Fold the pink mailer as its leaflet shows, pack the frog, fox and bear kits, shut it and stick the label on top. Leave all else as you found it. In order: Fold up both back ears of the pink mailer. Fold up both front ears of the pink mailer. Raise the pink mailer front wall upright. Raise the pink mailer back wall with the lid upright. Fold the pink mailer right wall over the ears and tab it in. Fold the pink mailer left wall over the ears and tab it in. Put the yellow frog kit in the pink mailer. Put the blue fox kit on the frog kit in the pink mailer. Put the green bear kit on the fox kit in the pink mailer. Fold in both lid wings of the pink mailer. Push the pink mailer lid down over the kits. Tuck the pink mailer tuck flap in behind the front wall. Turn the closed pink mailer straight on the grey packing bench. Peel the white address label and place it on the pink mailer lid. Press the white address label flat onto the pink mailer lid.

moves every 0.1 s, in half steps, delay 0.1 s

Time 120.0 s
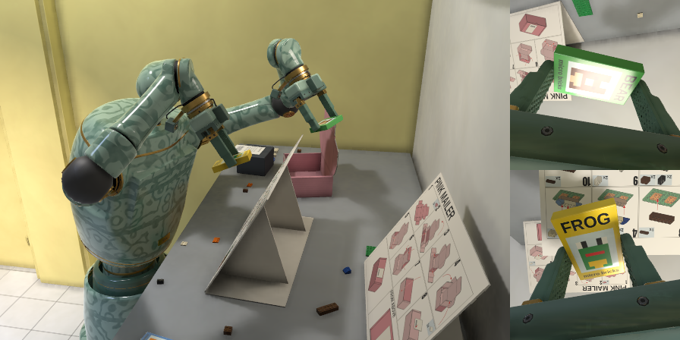C524 R486599492553583486509512599054e417593454 L545598549551580468562492578084e521601622

R499500502e498498499 L499498502e496496505
Re494494498 Le496496502
Re494496498 Le495498503
R500502500e491494498 Le495496503
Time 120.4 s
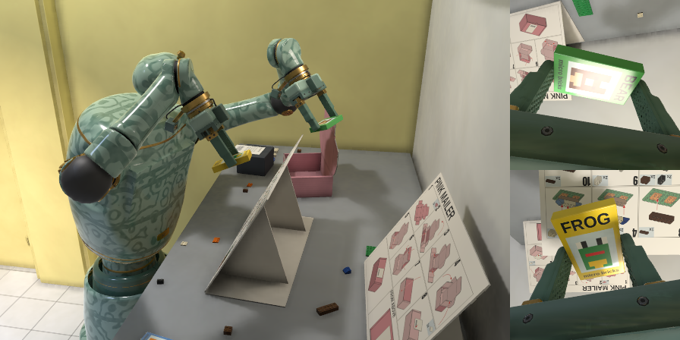C524 R486599492553583486508512599054e417592453 L545598549551580468562492578084e520600623

Re490492500 L499500502e493496505
Re490492500 Le491496505
Re489490501 L500498500e488492505
Re489492501 Le488494505
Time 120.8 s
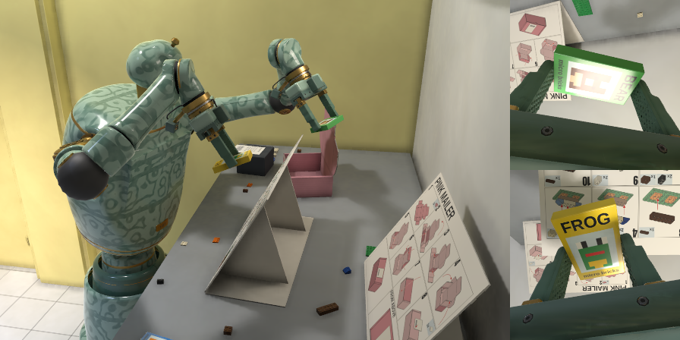C524 R486599492553583486508512599054e416590453 L545598549551580468562492578084e519598624

Re489492501 Le488494505
Re486490501 L500500500e488492505
Re486490501 Le488492505
R496498502e487490503 L499498502e488490505
